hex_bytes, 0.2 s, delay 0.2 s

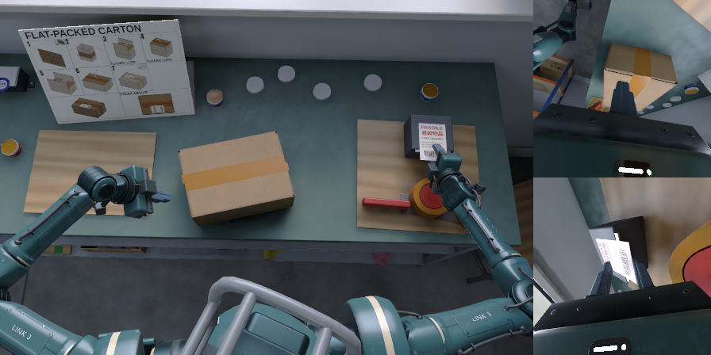R 470 1168 439, 5 64 77, -4 77 -63, 36. L -254 1074 290, 48 87 9, -20 1 98, 0. Base. Camera 1265, 0 95 30, 100 0 0

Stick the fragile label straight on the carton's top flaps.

80181E7F27EB7F97F9FFF800800800800800800FFF800800800
